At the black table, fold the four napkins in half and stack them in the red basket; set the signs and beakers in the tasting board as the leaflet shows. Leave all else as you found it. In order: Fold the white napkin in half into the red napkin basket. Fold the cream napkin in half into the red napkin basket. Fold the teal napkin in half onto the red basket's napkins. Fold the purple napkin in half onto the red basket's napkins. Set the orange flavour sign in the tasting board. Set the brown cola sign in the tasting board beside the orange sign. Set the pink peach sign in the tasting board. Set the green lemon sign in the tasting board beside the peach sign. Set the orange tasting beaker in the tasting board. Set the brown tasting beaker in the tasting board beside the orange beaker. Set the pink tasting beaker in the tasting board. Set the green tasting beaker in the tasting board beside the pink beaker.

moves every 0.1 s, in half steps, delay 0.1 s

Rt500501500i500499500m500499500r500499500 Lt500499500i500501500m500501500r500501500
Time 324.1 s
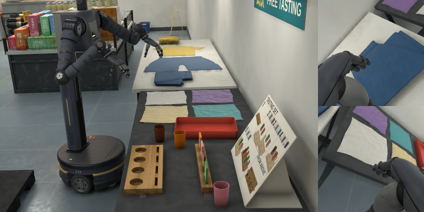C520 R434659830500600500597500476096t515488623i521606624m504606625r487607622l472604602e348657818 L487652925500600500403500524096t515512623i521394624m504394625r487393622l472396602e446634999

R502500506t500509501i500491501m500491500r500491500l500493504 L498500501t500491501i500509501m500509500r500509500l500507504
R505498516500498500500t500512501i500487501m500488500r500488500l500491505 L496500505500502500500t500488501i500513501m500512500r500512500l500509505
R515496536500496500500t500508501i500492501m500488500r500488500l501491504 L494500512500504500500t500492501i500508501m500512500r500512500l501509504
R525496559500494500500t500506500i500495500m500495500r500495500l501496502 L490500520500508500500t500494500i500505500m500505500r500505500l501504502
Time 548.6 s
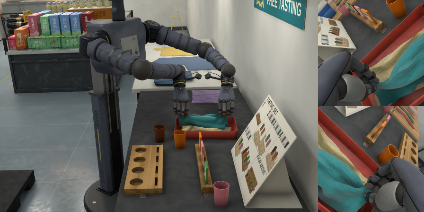C520 R529675692500600498507498400000t515542623i520557625m503555625r488551621l472553609e480606657 L576675687500600498525502597000t513454624i523445626m504442622r488450619l473435609e565616787

R500510480 L497510480502500499500
R500510480503500500500 L498510481
R500510480 L500510480
R498508478 L500510480
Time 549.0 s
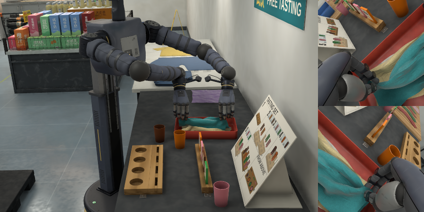C520 R529677687500600499507499400000t515542623i520557625m503555625r488551621l472553609e478607654 L576677683500600499525501597000t513454624i523445626m504442622r488450619l473435609e564617782

R498508478 L497508480501500502500
R498508481 L498508481
R498508481 L500506480
R498508481 L500508480
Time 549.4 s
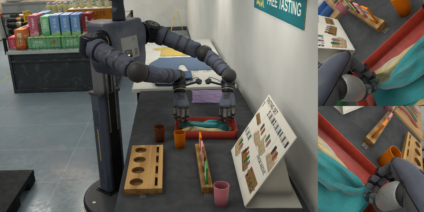C520 R528679683500600500507500400000t515542623i520557625m503555625r488551621l472553609e476607652 L575679679500600500525500597000t513454624i523445626m504442622r488450619l473435609e563618776

R498506481 L498506481
R499506483 L498506484
R499504488 L499502488
R498502494 L499502493
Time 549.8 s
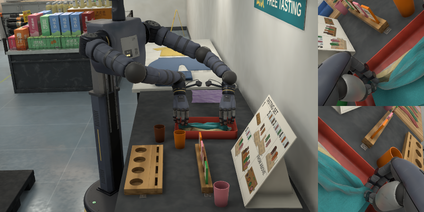C520 R528681679500600500507500400000t515542623i520557625m503555625r488551621l472553609e474607650 L575681675500600500525500597000t513454624i523445626m504442622r488450619l473435609e561618772

L500500497
hold
hold
R501498502 L500498503
R501496504 L501496504e505490506
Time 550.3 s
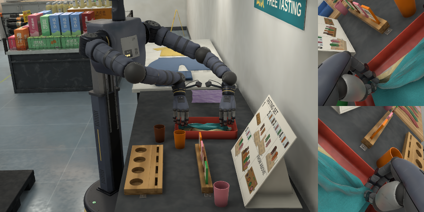C520 R528681678500600500507500400000t515542623i520557625m503555625r488551621l472553609e473607649 L575681674500600500525500597000t513454624i523445626m504442622r488450619l473435609e561619771

R502492509 L502494509
R503490513 L503492513
R502490516e513490510 L502490516
R501488517e512490509 L503486518
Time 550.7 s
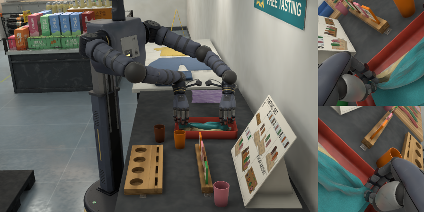C520 R528680680500600500507500400000t515542623i520557625m503555625r488551621l472553609e474607650 L575680676500600500525500597000t513454624i523445626m504442622r488450619l473435609e562617773

R501486517 L503486518
R502486519 L502486519499498498500
R503486518498500501500 L503486518
R503486518 L505486519
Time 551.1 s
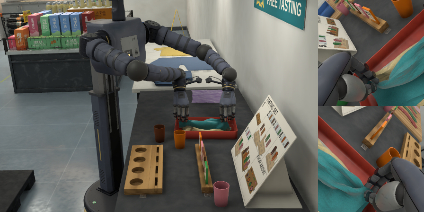C520 R529677684500600500507500400000t515542623i520557625m503555625r488551621l472553609e476605652 L576677679500600499524500597000t513454624i523445626m504442622r488450619l473435609e564616778

R503486518 L503486518498500501500
R502486519499502498500 L502486516
R501486517 L503486518
R502486516498500501500 L503484518
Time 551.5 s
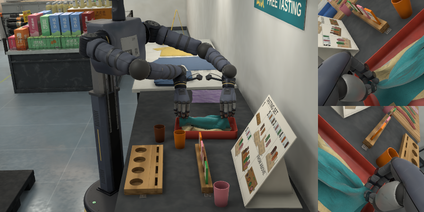C520 R530674687500600499507499400000t515542623i520557625m503555625r488551621l472553609e479605654 L577674683500600498524501597000t513454624i523445626m504442622r488450619l473435609e565615782

R504484515498498501500 L504484515498500501500
R504484515497498500500 L504484515497500500500
R503484513 L505484516497500500500
R503484513498500501500 L505484516
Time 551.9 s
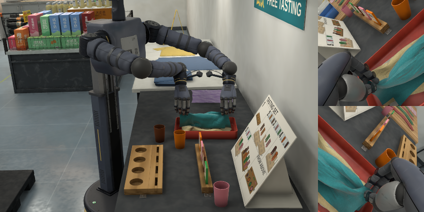C520 R530671691500600497507497400000t515542623i520557625m503555625r488551621l472553609e481604656 L578671687500600497524502597000t513454624i523445626m504442622r488450619l473435609e566614786

R503484513498498501500 L504484515498498501500
R504486515497498500500 L502484516
R502486516e513482513 L503486518497498500500
R502486516e514480515 L503486518
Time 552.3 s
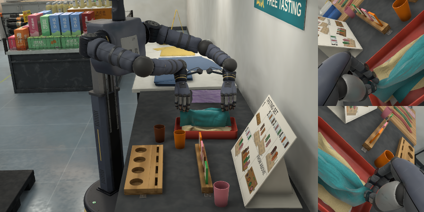C520 R531668693500600496508496400000t515542623i520557625m503555625r488551621l472553609e483603659 L579668690500600496523504597000t513454624i523445626m504442622r488450619l473435609e567612791

R502486516e511492514 L505488519
R503488518500498500500e506508511 L503488518
R503490518e505510509 L506488518
R503490518e505514514 L506490518
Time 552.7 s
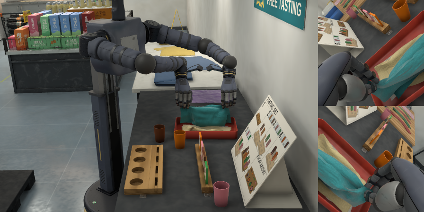C520 R532665697500600495509495401000t515542623i520557625m503555625r488551621l472553609e485601661 L580665694500600495522505597000t513454624i523445626m504442622r488450619l473435609e567611795

R502492516 L503492518500498500500
R498496514 L501496514
R495506506 L496506508
R490516500 L492514499503500500500
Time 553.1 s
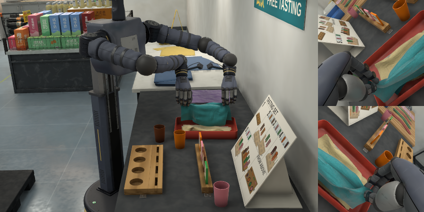C520 R532663700500600495509495401000t515542623i520557625m503555625r488551621l472553609e486603663 L581663697500600495521505598000t513454624i523445626m504442622r488450619l473435609e567610799

R489520496 L489520496
R489520493503500500500 L489522493
R489520493 L491522495
R492520493 L492520493503500500500
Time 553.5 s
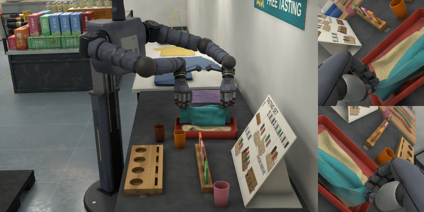C520 R530667700500600496509496401000t515542623i520557625m503555625r488551621l472553609e485605662 L579667697500600496521504598000t513454624i523445626m504442622r488450619l473435609e567612798

R494520489502500499500 L494518489
R496518485503500500500 L496516485
R497516482 L498516484502500499500
R497514482503500500500 L498514484
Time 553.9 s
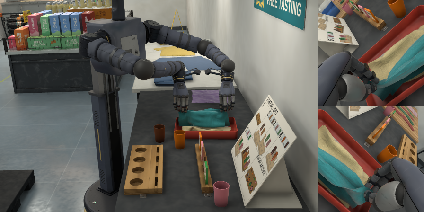C520 R529671698500600497509497400000t515542623i520557625m503555625r488551621l472553609e482607660 L578671695500600497521503598000t513454624i523445626m504442622r488450619l473435609e566613795

R497514482 L498514484503500500500
R497514482 L497514482503500500500
R498512481502498499500 L498514481
R498512481504498499500 L498512481502500499500
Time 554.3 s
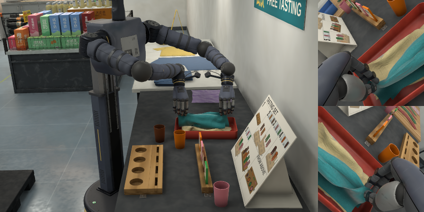C520 R528674694500600499509499400000t515542623i520557625m503555625r488551621l472553609e480608658 L577674691500600499521501598000t513454624i523445626m504442622r488450619l473435609e566615790

R498514481 L499514483504498499500
R498514481503500500500e490498487 L499514483
R498514481503500500500e490498487 L499514483502500499500
R498512481503500500500e489498486 L497512482502500499500
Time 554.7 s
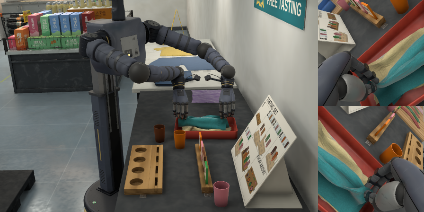C520 R528677690500600501510501401000t515542623i520557625m503555625r488551621l472553609e477609655 L577677688500600501520498598000t513454624i523445626m504442622r488450619l473435609e565616785

R497514482 L498512484504500499500
R498512481504500499500 L499512483504500499500e498496474
R499512483 L499512483
R499510486 L499510486503498500500
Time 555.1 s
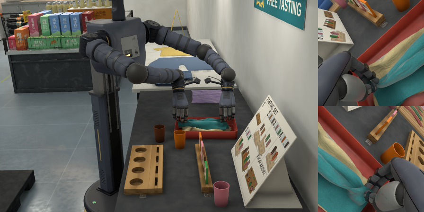C520 R528680686500600504510504401000t515542623i520557625m503555625r488551621l472553609e475609652 L577680684501600504521496598000t513454624i523445626m504442622r488450619l473435609e564616780

R498508491502498499500 L498508491
R499504493 L501504494
hold
hold
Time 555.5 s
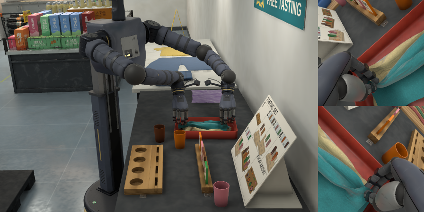C520 R528682684501600505511505401000t515542623i520557625m503555625r488551621l472553609e473609650 L576682682501600505520495598000t513454624i523445626m504442622r488450619l473435609e563617777

hold
R499500498501500502500t501510496i500493497m501496498r500501500l500501500 L500500500t503517501i498491499m500495505r499486503
R499500496t501500499i500500499m501502499r500508501l499507501 L499500498t504525500i497485499m500489505r500487502l500496500
R499500493t500489501i501507500m500509500r500510500l500513501 L499500496t504527499i497482498m500487504
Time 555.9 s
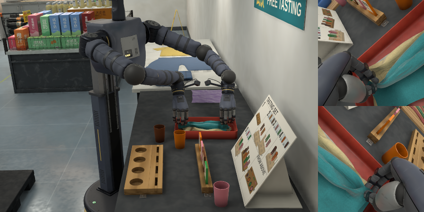C520 R527682684500600506511505401000t515542623i520557625m504556625r488551621l472553609e473609650 L576682682501600505520495598004t514460624i522442625m504440624r488443620l473435609e563617777

R498498491500498500500t500485502i501509501m500511501r500514500l500511500 L499500493t500510500i499493499m500495500r500493501
R498498491t499486502i500508501m500509501r500510500 L499500493t499499501i501501500
R498500491t500493501m500504500l501505499 L497500492t499494501m500502499
R499500493t500498500 L498498491
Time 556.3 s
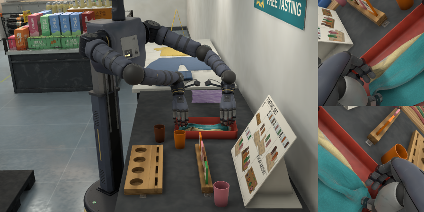C520 R527682682500600506512506401024t515527624i521566626m504567626r488566622l472566609e472609649 L576682680501600505520495598030t516476624i521431625m504432626r488433622l473431609e563617776

R498498491 L500498490
R498498491498502501500 L499498488i500501500
R498498491 L499498488
R500496490 L497496487498502501500
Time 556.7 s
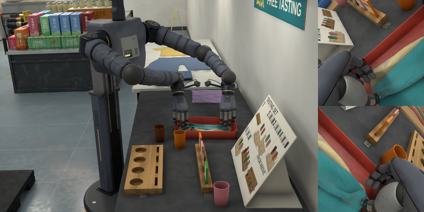C520 R527682680500600505511505401025t515527624i521567626m504567625r488567622l473569609e471609648 L576682678501600505520495598026t516473624i521433625m504433625r488433622l473431609e562617773

R499494488499502498500 L499494486
R499494488497502500500 L499494486497502500500
R499494488 L499494486
R499494488498502501500 L499492486
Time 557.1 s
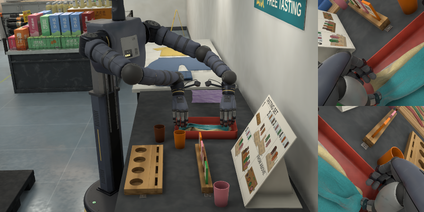C520 R527681678500600504510504401025t515527624i521567626m504567625r488567622l473569609e470608647 L576681675500600504521496598026t516473624i521433625m504433625r488433622l473431609e561617771

R499492488497502500500 L499490486497502500500
R499488488 L499486486
R499484488497500500500 L499486488497500500500
R500482490 L499482488496500501500
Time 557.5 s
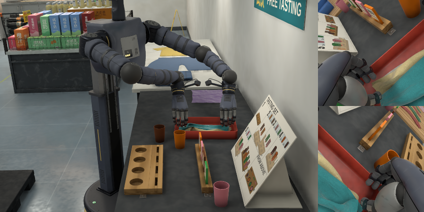C520 R526679675500600502509502400025t515527624i521567626m504567625r488567622l473569609e469607646 L576678672500600502522498598026t516473624i521433625m504433625r488433622l473431609e561616768

R501480494496502501500 L499482493496502501500
R500478500496502501500 L499478498
R501476507497502500500e511482504 L501476504497502500500
R501472512497502500500 L502472509497502500500
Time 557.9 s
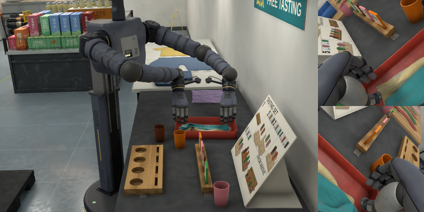C520 R527674674499600500508500400025t515527624i521567626m504567625r488567622l473569609e470605645 L575674671500600500523500597025t516473624i521433625m504433625r488433622l473431609e561615768

R502470516496502501500 L501470512496502501500
R502470519 L501468514
R502470519497502500500 L503470518497502500500e511484524
R503472520497502500500 L502472519e511484524
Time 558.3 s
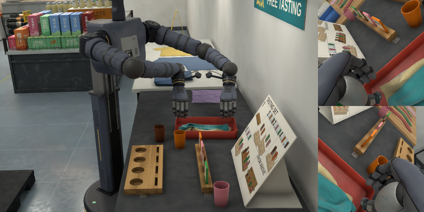C520 R527668677499600497507497400025t515527624i521567626m504567625r488567622l473569609e472601647 L576668673500600497524503597025t516473624i521433625m504433625r488433622l473431609e563614772

R504474525497500500500e521476517 L502474522498500501500e509488528
R504476528e525466519 L502476526497500502500e508492534
R504476532498500501500e523472520 L504476532
R504476535497500502500e528472526 L505478536497500500500
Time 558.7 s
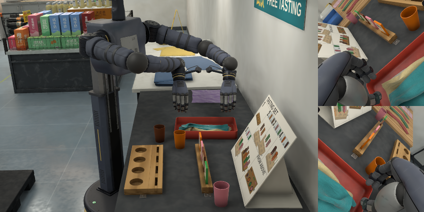C520 R528662682500600496507496400025t515527624i521567626m504567625r488567622l473569609e477596650 L576662678499600495525505597025t516473624i521433625m504433625r488433622l473431609e566611778

R505476539e531466534 L505476539
R505478542497500500500e531462537 L505478542
R505478542e528462536 L505478539498500501500
R502490526e517476522 L501490527
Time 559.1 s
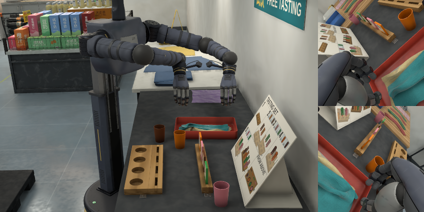C520 R529658691499600493507493400025t515527624i521567626m504567625r488567622l473569609e483589656 L578658686500600494525506597025t516473624i521433625m504433625r488433622l473431609e567608788

R502496509
R499500498
hold
hold
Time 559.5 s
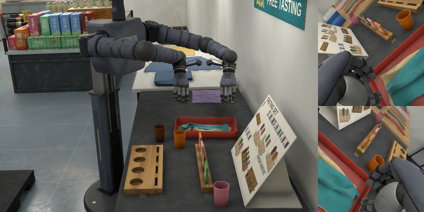C520 R529656693499600493506494400025t515527624i521567626m504567625r488567622l473569609e485586659 L578657689499600494524506597025t516473624i521433625m504433625r488433622l473431609e568608791

hold
R501502502 L500502503
R502506499497498500500 L500504500498502501500
R503510498 L497510500
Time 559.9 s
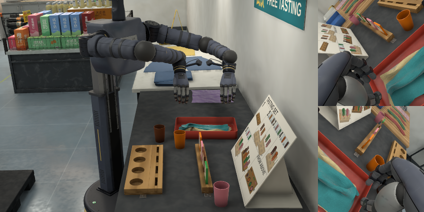C520 R529657693499600493507493400025t515527624i521567626m504567625r488567622l473569609e485586659 L578657689499600493525507597025t516473624i521433625m504433625r488433622l473431609e568608791

R504514499498496497500 L494514499497502502500
R506520501495494496500 L491520502495504504500
R507526499495494496500e503528508 L492524503494506505500
R510530500495494496500e498542501 L492528503494506505500
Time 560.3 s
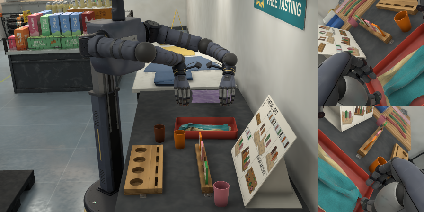C520 R531660693501599490510490401025t515527624i521567626m504567625r488567622l473569609e486588660 L577660689497600491527510596025t516473624i521433625m504433625r488433622l473431609e567611792

R509532498494494495500e497550502 L493532501495506506500
R507532499494494495500e494546499 L493534501496506505500
R507532499495494494500e493546501 L493532501495506504500
R506532498496494495500e491548502 L491534502495506504500
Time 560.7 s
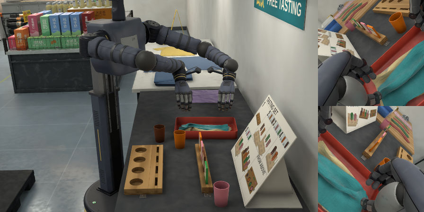C520 R533666692504599487514486402025t515527624i521567626m504567625r488567622l473569609e485597661 L575666689493599488530514594025t516473624i521433625m504433625r488433622l473431609e566615792

R506532498495496496500e490548503 L494532502497504502500
R504534499496496498500e489548506 L496534501497502502500
R503536500498496497500e489546506 L496534501497502502500
R502534499e491536505 L496534501
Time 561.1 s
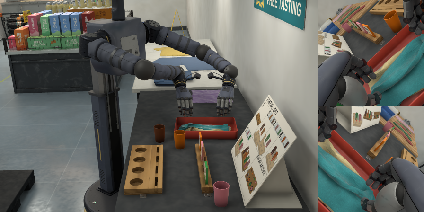C520 R534674692507598483517482403025t515527624i521567626m504567625r488567622l473569609e483608662 L574674689490598485533518593025t516473624i521433625m504433625r488433622l473431609e564620791

R502534499499498498500e492532506 L497532500498502501500
R500532500e493528508 L499532498
R500534500 L500532500
R500532500 L500532500
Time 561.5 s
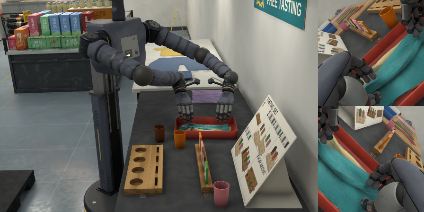C520 R534682692508598483518482403025t515527624i521567626m504567625r488567622l473569609e481615663 L573681689489598484534519592025t516473624i521433625m504433625r488433622l473431609e562624790

R500528500e492526506 L500530500
R500522500e489528506 L500522500
R497518500e491524505 L498518501
R498512501 L500512500
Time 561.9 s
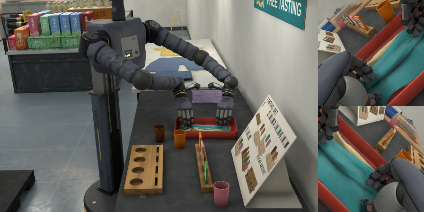C520 R535687692508598483518481403025t515527624i521567626m504567625r488567622l473569609e480620664 L573687689489598484534519592025t516473624i521433625m504433625r488433622l473431609e560626789

R500508500 L500508500
hold
hold
Ri501500500
Lm500501500
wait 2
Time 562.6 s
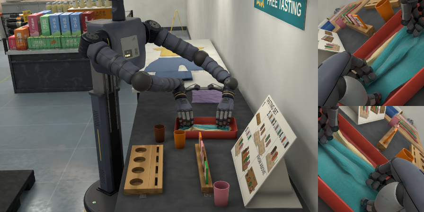C520 R534689692509598483518482403025t515527624i522566626m504567625r488567622l473569609e479622665 L573689689489598484534519592025t516473624i521433625m504433625r488433622l473431609e560627788

hold
R500500497502502499500t500492500i500510499m500508500r500509500l500509500 L498500497503500500500t499509500i500491500m500491500r500491500l500491500
R501502494503502500500t500483500i499520499m500517500r500517500l500517500 L498502494504500499500t499517500i500483500m500486500r500482500l500483500
R501502492504502499500t500477500i499525500m500523500r500517501l499522499 L497502492504498499500t500523500i500477500m500480500r500482501l500480499
R501500492504502499500t500481500i500516500m500516500r500514500l500516498 L497500492506498501500m500484500r500486500
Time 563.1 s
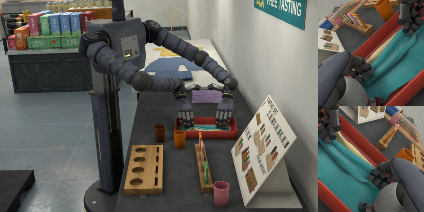C520 R535689691508598484517483403050t515516624i521581625m504579625r488579622l472582609e479622664 L573689689489598486534517593048t515485625i521421625m504423625r488420622l472418610e560627787

R499500493504502499500t500486499m500509500r500510499 L497500492m500489500r500491499
R499500493504500499500t500491499i500501500 L498500491504500499500l500498500
R499500493503500500500 L499500493l500498499
R499500493503500500500t500501500r500501500 L499498493503498500500
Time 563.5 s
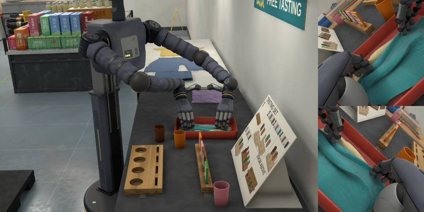C520 R535689690509599487516486402078t515499624i521592625m504591625r487591622l473592608e477622662 L573689687489599489533514593074t515498624i521409625m504409625r488409622l472408608e560626785

R499500493503502500500t500503501 L498500494503498500500
R501498494503502500500t500504501 L498500494
R502500493 L498500494503500500500
R502500493502500499500 L498500494
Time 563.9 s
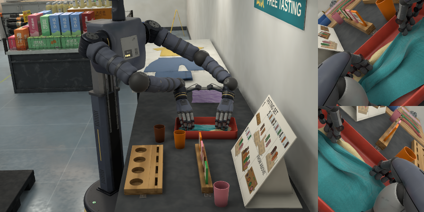C520 R535689688509599489515488402077t515501624i521592625m504592625r487592621l473592608e477621661 L572689686489599491532513594075t515498624i521409625m504409625r488408621l473410609e560626783

R499500493 L497498492503498500500
R499498493503502500500 L498498494
R499500493503502500500 L498498494
R501500492 L498500494502500499500
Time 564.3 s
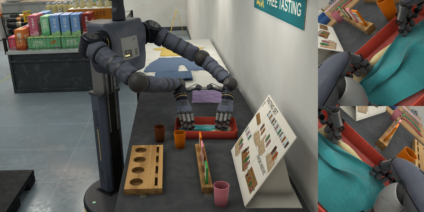C520 R535689687509599491514489402076t515502625i521592625m504592625r487592621l473592608e476621660 L572689684489599492531511594075t515498624i521409625m504409625r488408621l473410609e560625781

R501500494502500499500 L499500493
R501498494 L499500493502498499500
hold
hold
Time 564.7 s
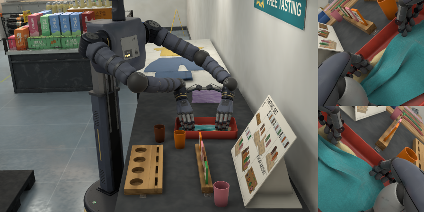C520 R535689685509599491514490401076t515502625i521592625m504592625r487592621l473592608e475621658 L572689683490599493531510595075t515498624i521409625m504409625r488408621l473410609e560625780

R500500500
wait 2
L499490498
L500480500
L500478500
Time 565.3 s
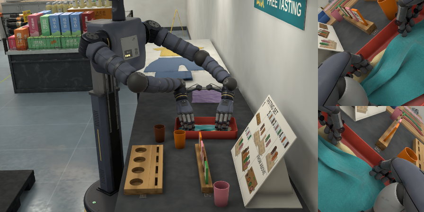C520 R535689685509599491514490401076t515502625i521592625m504592625r487592621l473592608e475621658 L572688683490599493531510595075t515498624i521409625m504409625r488408621l473410609e560625780

L498484501
hold
hold
hold
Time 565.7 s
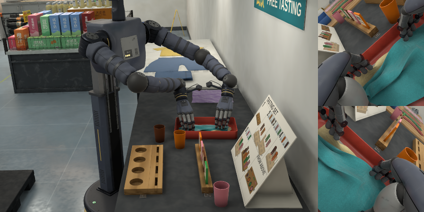C520 R535689685509599491514490401076t515502625i521592625m504592625r487592621l473592608e475621658 L571685683490599493531510595075t515498624i521409625m504409625r488408621l473410609e561623781

L502496503500502500500t500491500i500510500m500508500r500509500l499507500
L505492506t500488500i500513500m500512500r500513500l499511500
L506492511498502501500t500488500i500513500m500512500r500512500
L503494510t500489500i500512500m500512500r500512500l500510500e505492509
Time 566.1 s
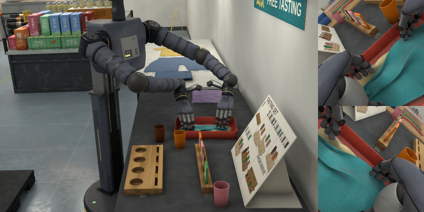C520 R535689685509599491514490401076t515502625i521592625m504592625r487592621l473592608e475621658 L572684684490599493531510594060t515491624i521417625m504416625r488416621l473418610e561623781

L503496510t500490500i500512500m500512500r500512500l500511500
L503496510t500491500i500510500m500511500r500511500l500505500
L502500509t500491500i500505500m500505500r500505500l500504500
L502500509t500497500i500502500m500503500r500503500l500502500
